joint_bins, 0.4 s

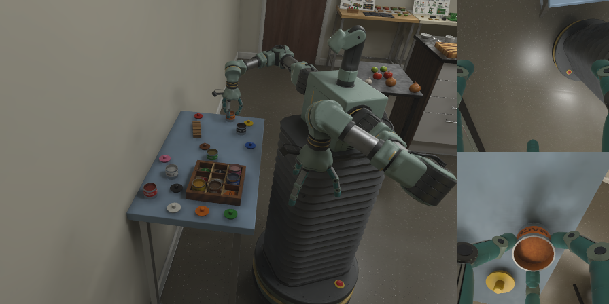R joints 96 99 -105 115 -125 98 -69, 287 -534 45, 1 0 -100, -57 -82 0, 48, tips 0 -31 147, 28 16 147, -28 16 147. L joints 129 72 -100 125 -113 133 -83, 329 352 265, 0 0 -100, 0 -100 0, 142, tips 0 82 147, 71 -41 147, -71 -41 147. Torso joints 330. Base. Camera 795 1010 908, -26 -78 -57, -96 29 4

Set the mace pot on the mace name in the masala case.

128 128 130 128 128 130 127 54 128 136 124 117 122 123 139 122 123 128 128 128 128 128 128 128 255 128 128 128 128 128 128 128 128 128 128 128 128 128
